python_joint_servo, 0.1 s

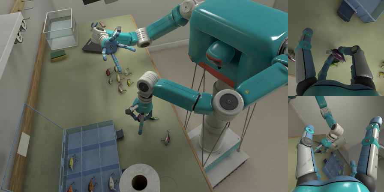R joints 36 41 1 83 129 -86 21, 486 -247 265, -2 100 0, 99 2 12, 126, tips 0 -72 124, 92 0 112, 0 73 123, -92 0 112. L joints 76 9 -58 64 -121 86 31, 539 -34 56, 21 -10 -97, 82 -53 23, 17, tips 0 16 121, 75 0 122, 0 -14 121, -75 0 122. Torso joints 458. Camera 813 495 801, -35 -61 -71, -83 56 -7
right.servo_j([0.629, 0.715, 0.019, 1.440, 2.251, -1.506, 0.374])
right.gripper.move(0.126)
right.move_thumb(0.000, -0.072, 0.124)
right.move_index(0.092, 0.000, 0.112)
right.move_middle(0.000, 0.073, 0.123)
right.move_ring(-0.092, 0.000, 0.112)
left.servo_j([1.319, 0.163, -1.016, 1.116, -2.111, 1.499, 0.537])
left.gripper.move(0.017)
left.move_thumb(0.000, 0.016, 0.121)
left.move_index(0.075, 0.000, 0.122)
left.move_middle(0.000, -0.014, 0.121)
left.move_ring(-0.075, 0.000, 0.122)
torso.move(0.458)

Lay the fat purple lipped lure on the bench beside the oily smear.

right.move_index(0.094, 0.000, 0.110)
right.move_middle(0.000, 0.072, 0.123)
right.move_ring(-0.094, 0.000, 0.110)
left.servo_j([1.241, 0.350, -1.019, 1.423, -2.160, 1.490, 0.599])
left.gripper.move(0.002)
left.move_thumb(0.000, 0.008, 0.117)
left.move_middle(0.000, -0.002, 0.114)
